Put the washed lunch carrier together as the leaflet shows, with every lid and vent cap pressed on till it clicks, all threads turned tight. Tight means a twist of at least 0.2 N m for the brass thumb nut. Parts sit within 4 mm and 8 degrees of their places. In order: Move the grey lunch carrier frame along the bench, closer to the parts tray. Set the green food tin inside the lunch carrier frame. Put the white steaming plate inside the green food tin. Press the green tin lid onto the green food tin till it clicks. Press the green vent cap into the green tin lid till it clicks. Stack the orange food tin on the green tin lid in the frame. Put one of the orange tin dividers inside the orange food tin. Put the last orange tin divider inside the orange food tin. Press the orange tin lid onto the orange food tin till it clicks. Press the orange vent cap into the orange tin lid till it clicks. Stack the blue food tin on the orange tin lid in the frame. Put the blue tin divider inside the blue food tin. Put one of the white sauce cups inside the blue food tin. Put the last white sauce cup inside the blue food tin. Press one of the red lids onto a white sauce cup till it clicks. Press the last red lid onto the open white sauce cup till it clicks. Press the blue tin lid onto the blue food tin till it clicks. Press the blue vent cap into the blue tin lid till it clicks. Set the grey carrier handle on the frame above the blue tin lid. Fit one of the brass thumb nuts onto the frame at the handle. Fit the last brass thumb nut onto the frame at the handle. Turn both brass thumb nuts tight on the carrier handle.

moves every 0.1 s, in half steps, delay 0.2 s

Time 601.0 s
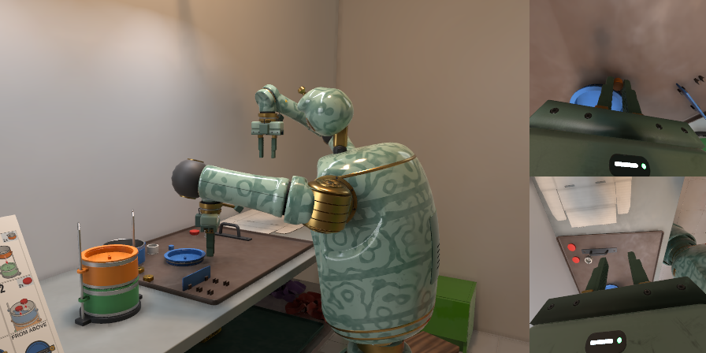C508 R505537665500600500594500465036e567516679 L461602582499600500503500400016e459535512

L469442410500440498500
L469442410500440498500
L467442411498442500500
L467442411498440500500
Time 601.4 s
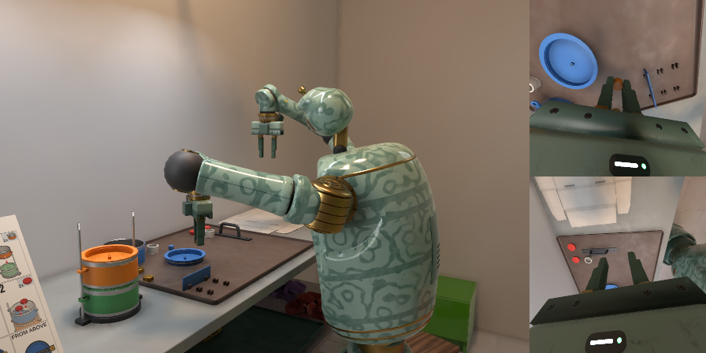C508 R505537665500600500594500465036e567516679 L455588564500600501545501411016e458528494

L467444411500440500500
L467444411500442500500
L467444409498440498500
L467442409498440498500
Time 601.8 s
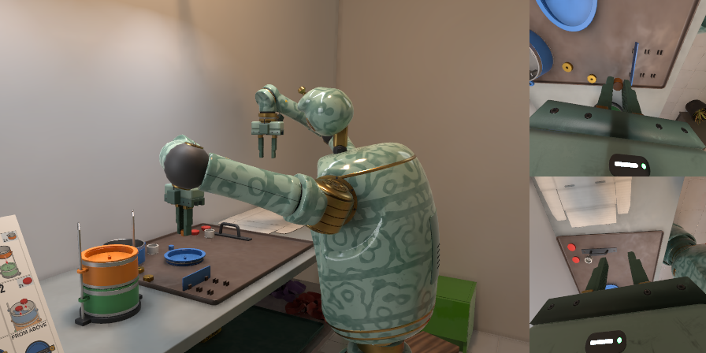C508 R505537665500600500594500465036e567516679 L447576544499600501579501439016e463523475

L467442409498440500500
L467444409498440500500
L467444409498440500500
L465442411498440500500
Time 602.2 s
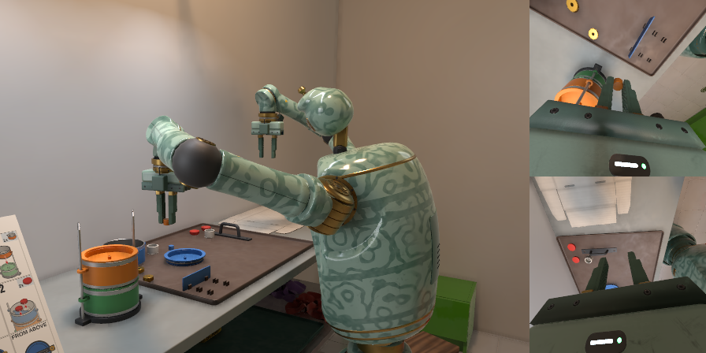C508 R505537665500600500594500465036e567516679 L440563525500600501598500480016e470520461

L465444411498440500500
L461448418498438500500
L453456432498440500500
L434476465498458500500
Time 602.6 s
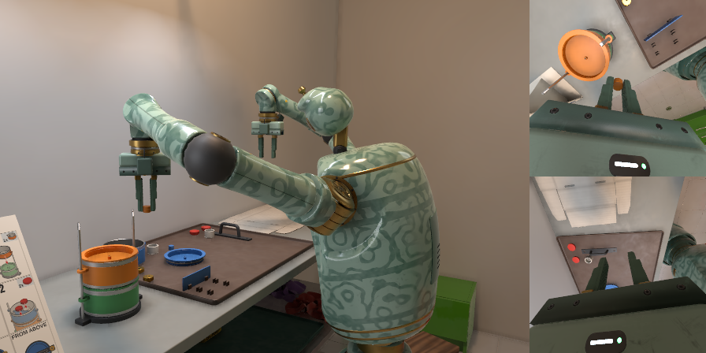C508 R505537665500600500594500465036e567516679 L433551505500600501597500525016e476517452

L418498500498480502500
L430510518
L451512520
L476506511
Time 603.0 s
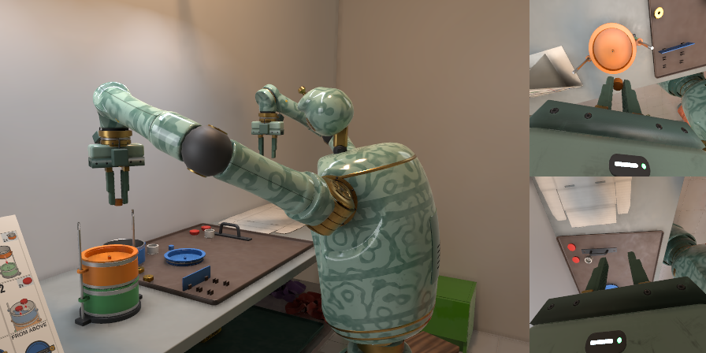C508 R505537665500600500594500465036e567516679 L418548500501600501587499549016e475514457

hold
L500500500500500500500
hold
hold
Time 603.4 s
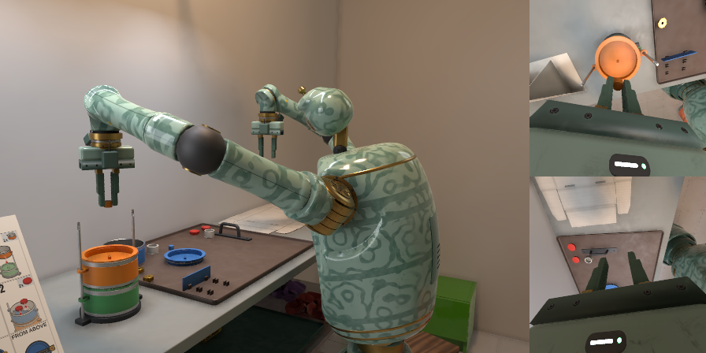C508 R505537665500600500594500465036e567516679 L414549502500600500587500549016e471514463

hold
hold
L500516502
L500538502
L500562500
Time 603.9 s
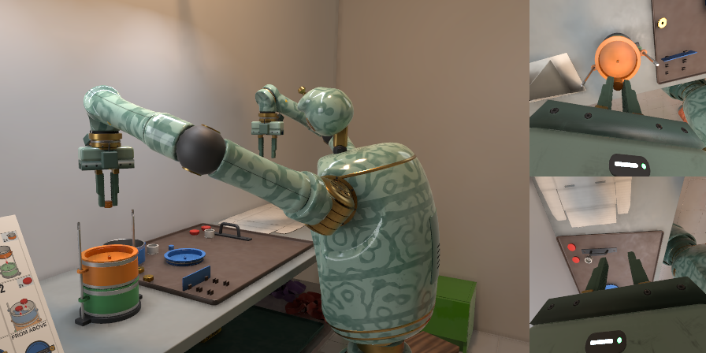C508 R505537665500600500594500465036e567516679 L413549502500600500587500549016e471514463

L500578500
L500582502
L500578502
L500558502
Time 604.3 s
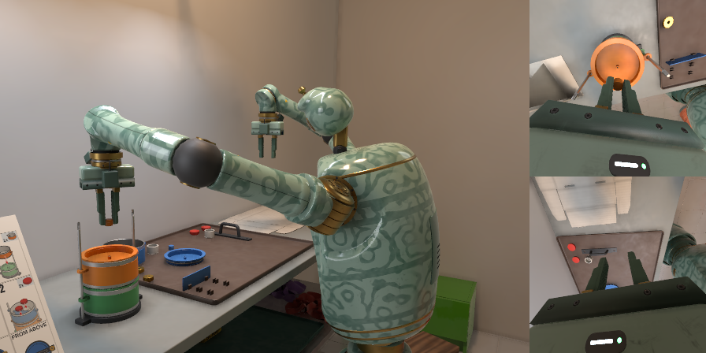C508 R505537665500600500594500465036e567516679 L413562503500600500587500549016e470521460

L500536500
L500516500
hold
L502498500
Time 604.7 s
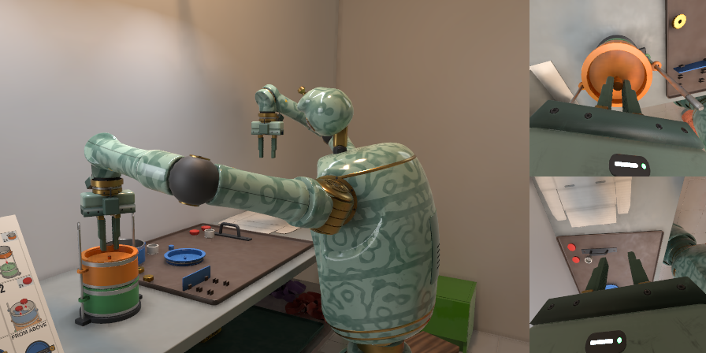C508 R505537665500600500594500465036e567516679 L413575503500600500587500549016e469528457

hold
L502498500502500500500
hold
hold
L500510498
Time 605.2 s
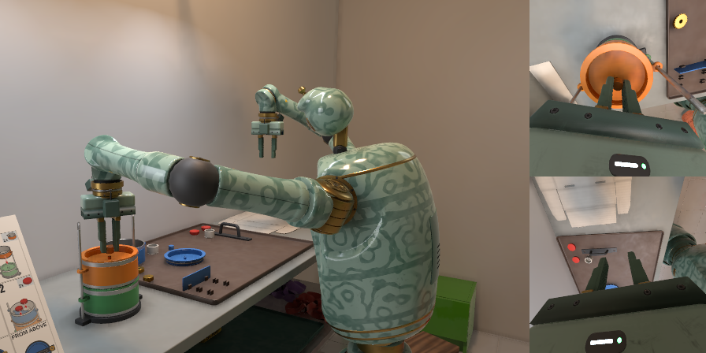C508 R505537665500600500594500465036e567516679 L413576503500600501587499549016e469528457

L499520496500502502500
L501522496
L502524498
L500522500
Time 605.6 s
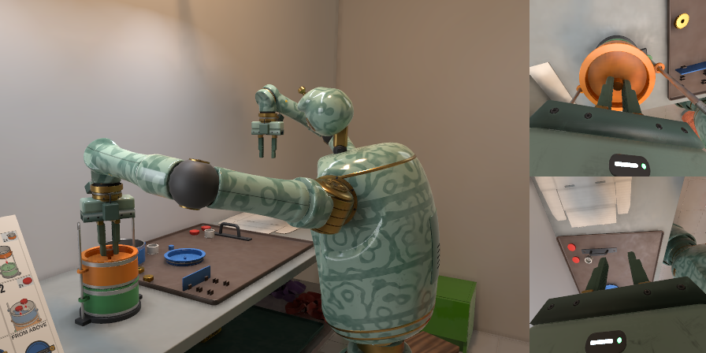C508 R505537665500600500594500465036e567516679 L413578503500600501587500549016e469530456

L500528500500500498500
L502528500
L502528498
hold
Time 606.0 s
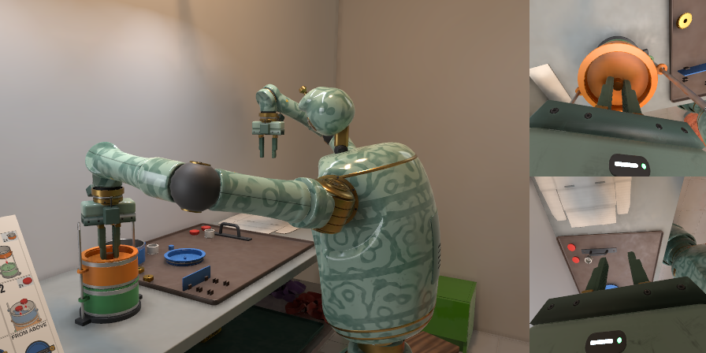C508 R505537665500600500594500465036e567516679 L413579503498600502587501549016e469531456

hold
hold
L502516500
L502504500499500496510
L502502500
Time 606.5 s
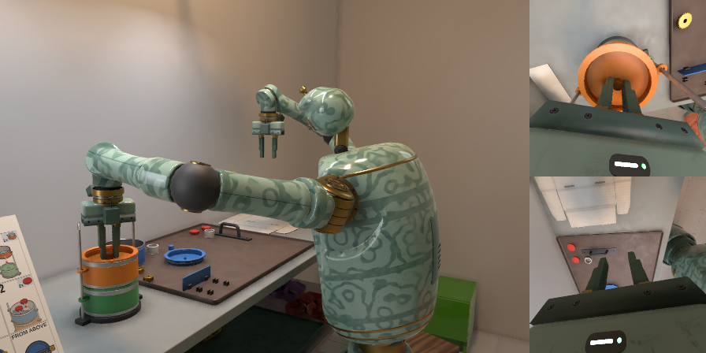C508 R505537665500600500594500465036e567516679 L413579503498600502587501549016e469531456

hold
hold
hold
hold
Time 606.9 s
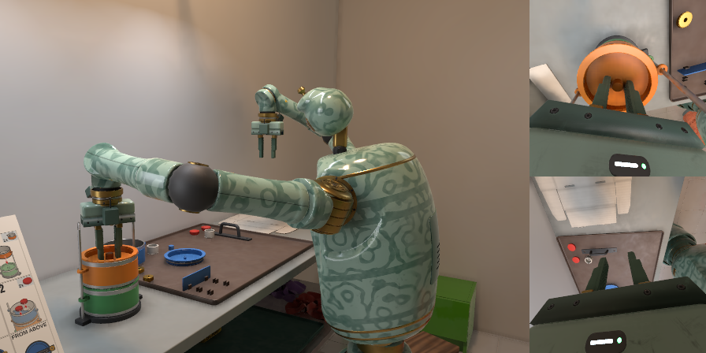C508 R505537665500600500594500465036e567516679 L413580503500600501587499549026e469531456

L500478500
L500454500
L500428500
L500412500
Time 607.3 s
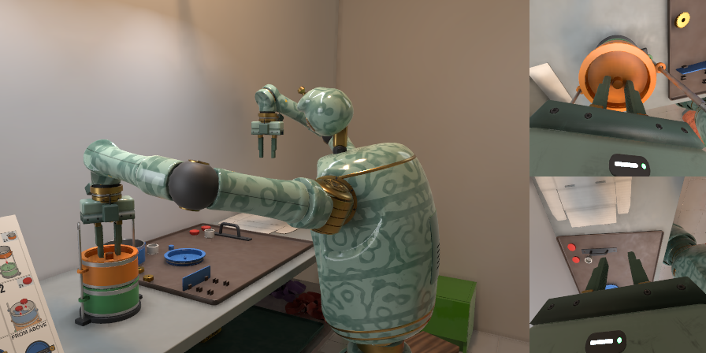C508 R505537665500600500594500465036e567516679 L413576503500600501587499549026e469530456

L500406498
L502410500
L502432500
L500458500
